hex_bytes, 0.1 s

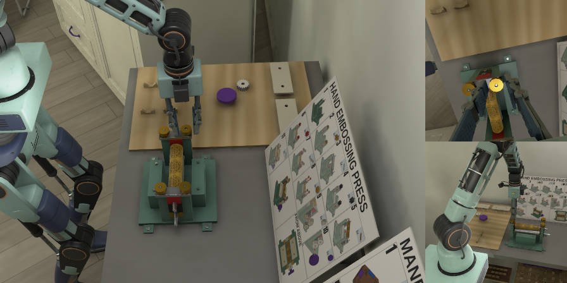R -95 890 821, 0 100 0, 100 0 8, 36. Base. Camera 1046, -3 76 65, 100 3 0

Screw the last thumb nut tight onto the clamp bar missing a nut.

8077FC7FE801801530BDE800800800
